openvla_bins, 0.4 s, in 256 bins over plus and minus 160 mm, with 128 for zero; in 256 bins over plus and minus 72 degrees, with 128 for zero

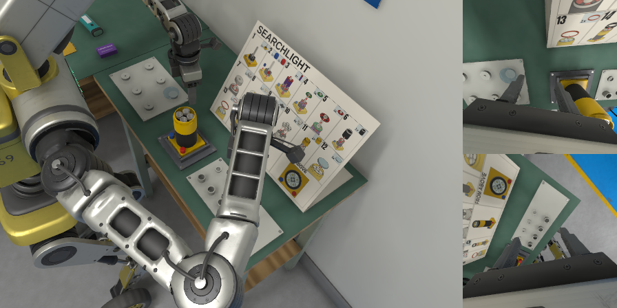R 32 47 790, -6 56 83, -15 81 -56, 80. L -120 -177 1034, -6 56 83, 33 79 -51, 62. Base. Camera 860, 6 -56 -83

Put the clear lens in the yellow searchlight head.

128 128 128 128 128 128 185 91 108 171 128 125 123 143 128 128 128
